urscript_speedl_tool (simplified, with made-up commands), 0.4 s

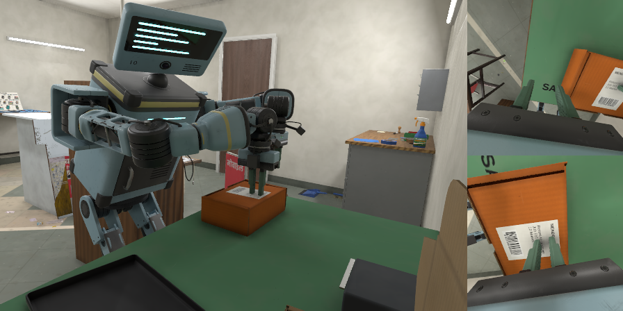R 79 271 837, 0 100 0, 88 0 -47, 17. L 150 236 1013, 0 100 0, -55 0 -84, 44. Base. Camera 358, 1 20 98, 100 -4 0

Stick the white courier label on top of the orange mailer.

right: speedl(in_tool([0.007, -0.086, -0.033, 0.00, 0.00, 0.00]), a=5)
right: rq_move(217)
left: speedl(in_tool([0.000, 0.000, 0.000, 0.00, 0.00, 0.00]), a=5)
left: rq_move(154)
set_base([0.000, 0.000, 0.000])
